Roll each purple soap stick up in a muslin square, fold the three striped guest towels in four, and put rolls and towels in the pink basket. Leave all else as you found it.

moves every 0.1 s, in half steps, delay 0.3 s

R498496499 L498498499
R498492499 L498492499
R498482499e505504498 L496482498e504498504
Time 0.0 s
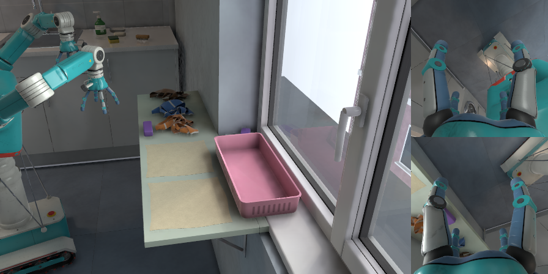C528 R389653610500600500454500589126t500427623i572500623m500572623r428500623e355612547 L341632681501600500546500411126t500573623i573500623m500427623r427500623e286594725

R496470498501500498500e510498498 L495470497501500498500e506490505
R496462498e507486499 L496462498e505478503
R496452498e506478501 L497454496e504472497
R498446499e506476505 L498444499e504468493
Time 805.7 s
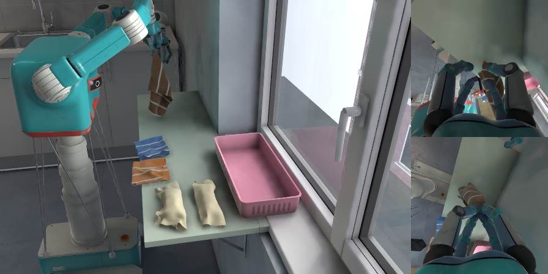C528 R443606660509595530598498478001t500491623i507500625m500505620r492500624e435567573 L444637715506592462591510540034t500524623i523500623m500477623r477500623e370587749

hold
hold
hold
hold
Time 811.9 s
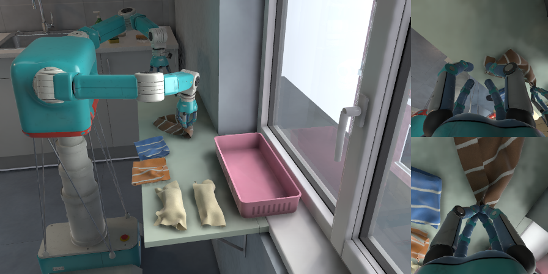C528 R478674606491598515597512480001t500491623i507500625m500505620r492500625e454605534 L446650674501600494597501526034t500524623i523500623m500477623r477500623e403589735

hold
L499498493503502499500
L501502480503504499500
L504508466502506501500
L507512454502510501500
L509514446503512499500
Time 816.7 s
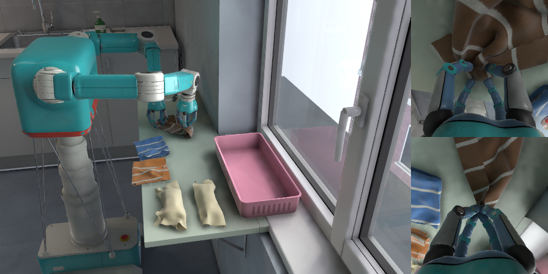C528 R478674606491598515597512480001t500491623i507500625m500505620r492500625e454605534 L445688640500600500594500465028t500521623i524500623m500480623r480500623e427612706

Lt500494500m500506500r506500500
Lt500494499m500507499r507500499
Lt500494499m500507499r507500499
Lt500494499m500507499r507500499
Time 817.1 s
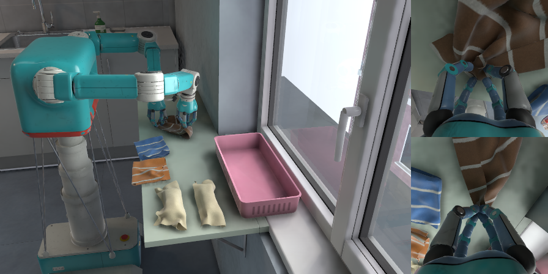C528 R478674606491598515597512480001t500491623i507500625m500505620r492500625e454605534 L445688640500600500594500465019t500517624i524500623m500485624r485500624e427612706

Lt500494500m500507499r507500499
Lt500494500m500502499r508500499
Lr504500498
Lt500488493i484500494m500519490r520500489
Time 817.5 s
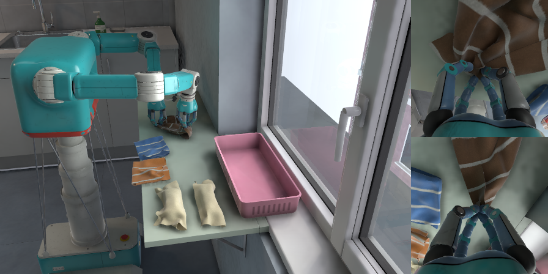C528 R478674606491598515597512480001t500491623i507500625m500505620r492500625e454605534 L444688639500600500594500465011t500512624i524500623m500488625r488500625e427612706

Lt500478485i470500484m500532478r533500475
Lt500472478i462500474m500539466r540500463
Lt500475480i472500479
L498504504t500476481i473500480r539500464
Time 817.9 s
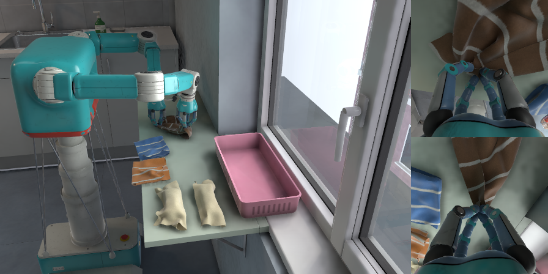C528 R478674606491598515597512480001t500491623i507500625m500505620r492500625e454605534 L444688639500600500594500465004t500508623i514500620m500491623r490500625e427612706

Lm500537467
hold
hold
hold
L501504503
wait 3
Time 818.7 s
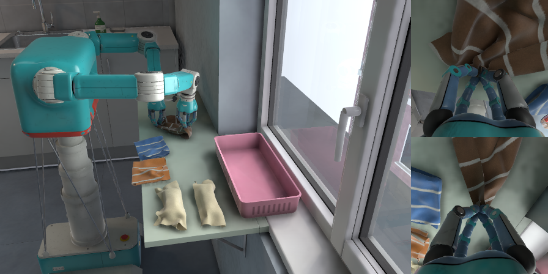C528 R478674606491598515597512480001t500491623i507500625m500505620r492500625e454605534 L444688639500600499594500465002t500507622i513500619m500492623r491500624e427612706

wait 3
L500494504
L499482506
L498468508
L498456508
L500454509e496468507
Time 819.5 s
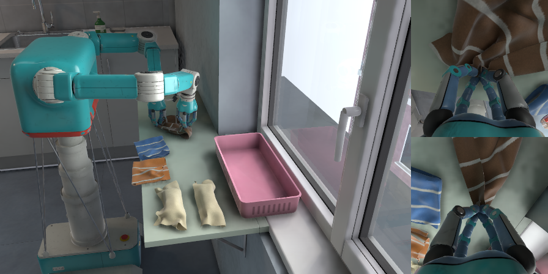C528 R478674606491598515597512480001t500491623i507500625m500505620r492500625e454605534 L445687640500600500594500465002t500507622i513500619m500492623r491500624e427611707

L500454509e496466509
L500454509
L498456508
L500464504
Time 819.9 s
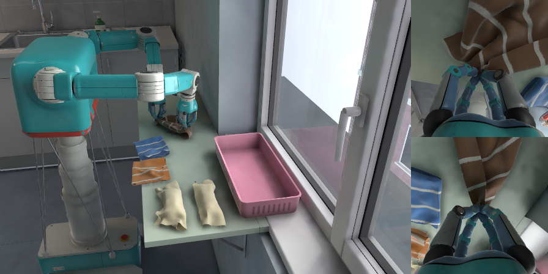C528 R478674606491598515597512480001t500491623i507500625m500505620r492500625e454605534 L445679642500600500594500465002t500507622i513500619m500492623r491500624e426604709

L498476504
L499486502
hold
hold
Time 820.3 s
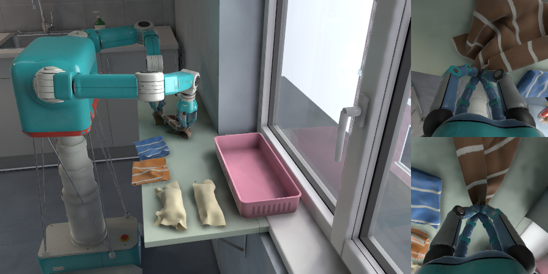C528 R478674606491598515597512480001t500491623i507500625m500505620r492500625e454605534 L445671643500600500594500465002t500507622i513500619m500492623r491500624e425600711

hold
R493486501501496498500 L498488504
R488472501502490496500 L496476507498502499500
R483460503502484496500 L495464511496506498500
R479452503502480496500 L493456514496508498500
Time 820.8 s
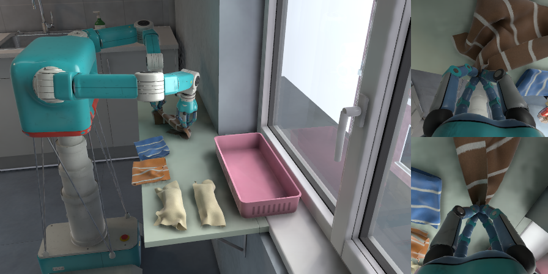C528 R478674606491598515597512480001t500491623i507500625m500505620r492500625e454605534 L445670644500600500594500465002t500507622i513500619m500492623r491500624e425600711

R477450502502478496500e498466495 L495454515496508498500
R476448504503478495500m500472475e499466493 L495454515496506498500
R478448504503480495500e496472491 L495454515496506500500
R478450504503480495500 L496454513496508500500
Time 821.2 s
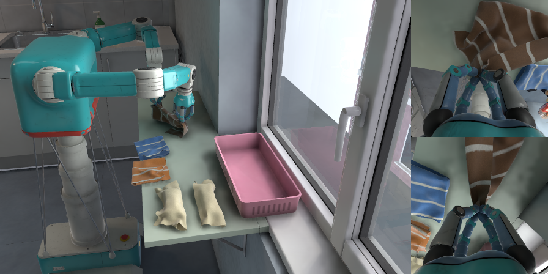C528 R474665607492598515599509493001t500491624i507500625m500505620r492500625e453598532 L444662646501600497592498461002t500507622i513500619m500492623r491500624e421595716

R476448504503478495500 L495454515498508499500
R473450505500478496500 L492454516498506499500
R470452505500478496500 L490456515496506500500
R470456507501480494500m500471474 L491458518496506500500
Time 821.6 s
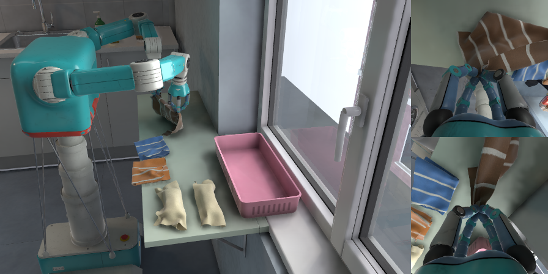C528 R470654608494598516599505509001t500491624i507500625m500505620r492500624e452592530 L444652649501600494590496456002t500507622i513500619m500492623r491500624e417590720

R467456508501480494500 L488458519498506499500
R465456507500478496500 L487458518498506499500
R464456509502478496500 L487460518496506498500
R466456510501480494500 L488460521498506499500
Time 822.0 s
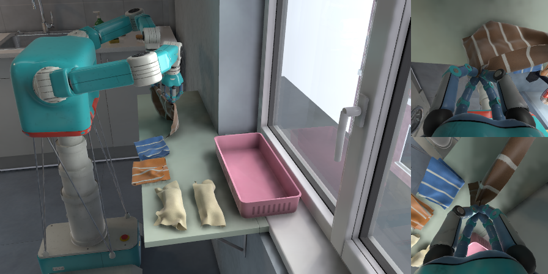C528 R463644610496599516597500525001t500491624i507500625m500505620r492500624e451587530 L442643653501600492588495452002t500507622i513500619m500492623r491500624e413586725

R464458509501480494500 L488458521498506499500
R464456509501480494500e491468504 L487458518496506498500
R465456507501480494500 L487460518
R464456509501478494500 L488460521498504499500i474500481
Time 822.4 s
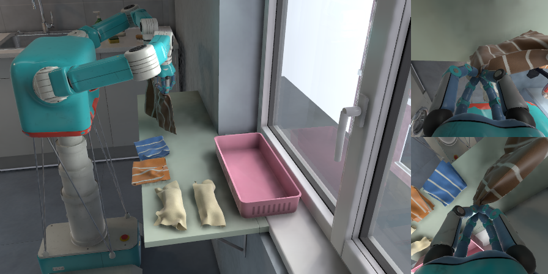C528 R456635612497599516591496540001t500491624i507500625m500505620r492500624e450582531 L439634658502599490585493448002t500507622i513500619m500492623r491500624e407583729

R464458509500478496500 L488460519497506501500e472480515
R467460508500480496500 L488462519497506501500e474480512
R472466506502484496500 L490468515498504499500e481492511
R480478504501490498500 L491478509498504499500e487496507
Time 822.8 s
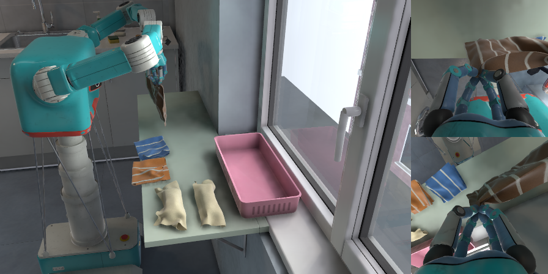C528 R449626614499599517583491555002t500491624i507500625m500506621r492500624e448576533 L437626662502599488583491445001t500506622i513500619m500492623r491500624e402579733

R490486502501494498500 L496488503e494498504
hold
hold
hold
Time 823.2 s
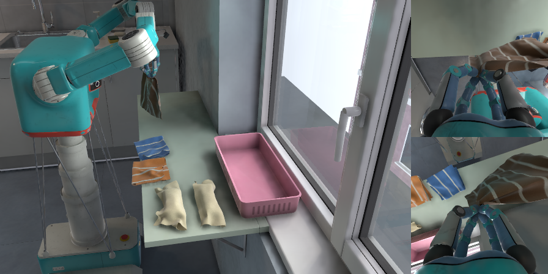C528 R444620615500599517577489563002t500491624i507500625m500506621r492500624e447573534 L435620665502599486581490443001t500506622i513500619m500492623r491500624e398577734

hold
hold
hold
hold
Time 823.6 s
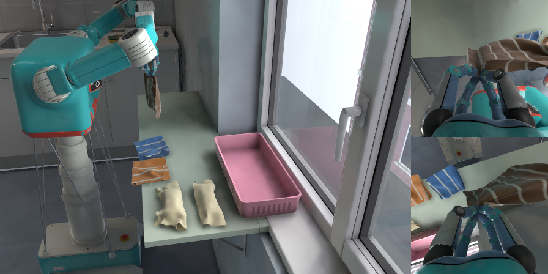C528 R443620615500598517577489563002t500491624i507500625m500506621r492500624e447573534 L435620665502599486581490443001t500506622i513500619m500492623r491500624e398577734

hold
hold
hold
hold
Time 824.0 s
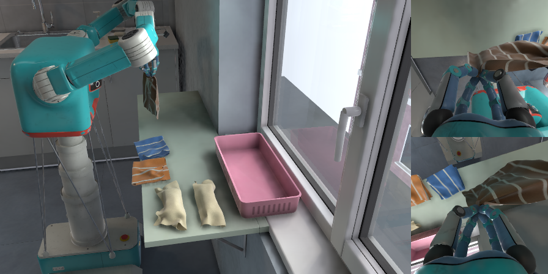C528 R444620615500598517577489563002t500491624i507500625m500506621r492500624e447573534 L435620665502599486581490443001t500506622i513500619m500492623r491500624e398577734

hold
hold
hold
hold
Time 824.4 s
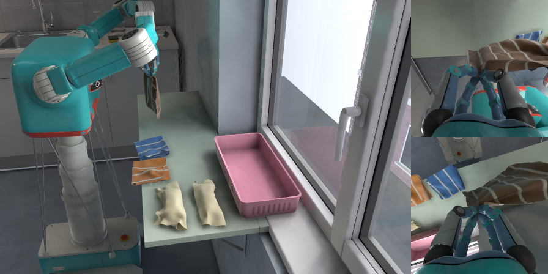C528 R444620615500598517577489563002t500491624i507500625m500506621r492500624e447573534 L435620665502599486581490443001t500506622i513500619m500492623r491500624e398577734

hold
hold
hold
hold
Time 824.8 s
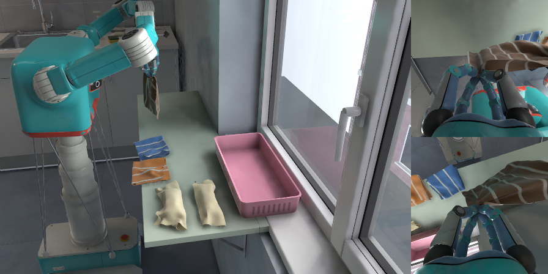C528 R444620615500598517577489563002t500491624i507500625m500506621r492500624e447573534 L435620665502599486581490443001t500506622i513500619m500492623r491500624e398577734

hold
hold
hold
hold
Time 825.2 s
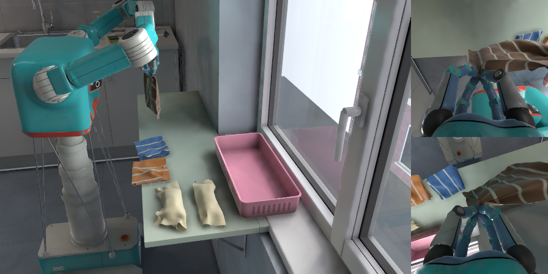C528 R444620615500598517577489563002t500491624i507500625m500506621r492500624e447573534 L435620665502599486581490443001t500506622i513500619m500492623r491500624e398577734

hold
hold
hold
hold
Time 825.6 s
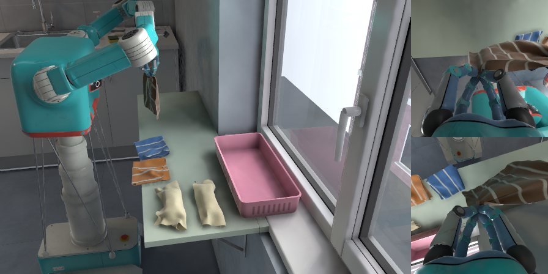C528 R444620615500598517577489563002t500491624i507500625m500506621r492500624e447573534 L435620665502599486581490443001t500506622i513500619m500492623r491500624e398577734

hold
hold
hold
hold
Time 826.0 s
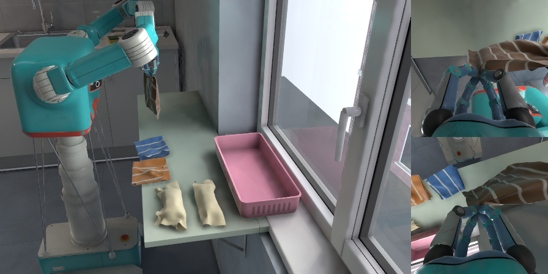C528 R444620615500598517577489563002t500491624i507500625m500506621r492500624e447573534 L435620665502599486581490443001t500506622i513500619m500492623r491500624e398577734

hold
hold
hold
hold
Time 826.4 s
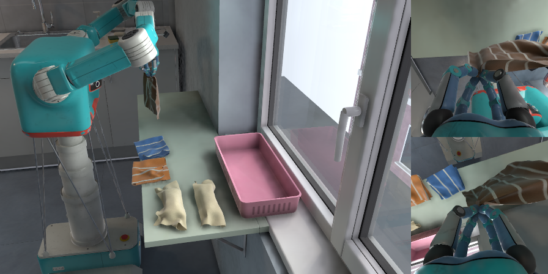C528 R444620615500598517577489563002t500491624i507500625m500506621r492500624e447573534 L435620665502599486581490443001t500506622i513500619m500492623r491500624e398577734

hold
hold
hold
hold
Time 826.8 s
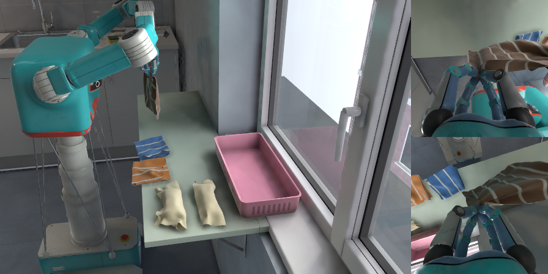C528 R444620615500598517577489563002t500491624i507500625m500506621r492500624e447573534 L435620665502599486581490443001t500506622i513500619m500492623r491500624e398577734

hold
R488504501499500502500 L488502501
R477510502498500504500 L476508504498500504500
R467514504499500506500 L466514505499500506500
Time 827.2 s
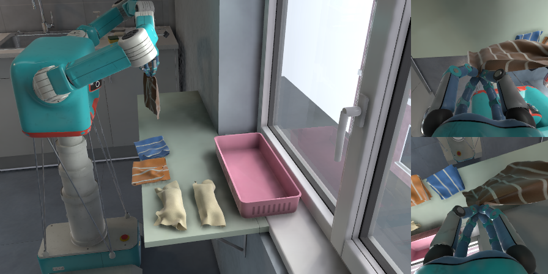C528 R444620615500598517577489563002t500491624i507500625m500506621r492500624e447573534 L435620665502599486581490443001t500506622i513500619m500492623r491500624e398577734

R460516505498500508500 L460518505498500508500
R458520504498500508500 L458520504497500510500
R458520504498500508500 L457518505499500511500
R457520505499500511500 L457518505498500508500m500537468
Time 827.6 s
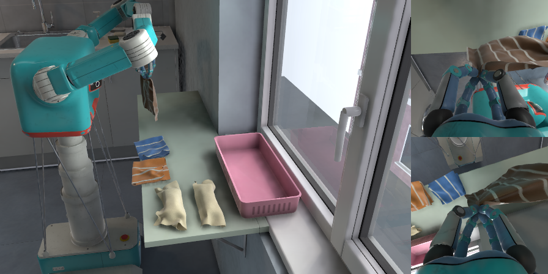C528 R438623616496599517577492563002t500491624i507500625m500506621r492500624e448574535 L430623665499599486582493443001t500506622i512500619m500492623r491500624e396578736

R458520504499500511500 L457520505498500508500
R460522505498500508500 L460520505497500510500
R462524504498500508500 L461522503497500510500
R464526500498498508500 L463528502498500508500
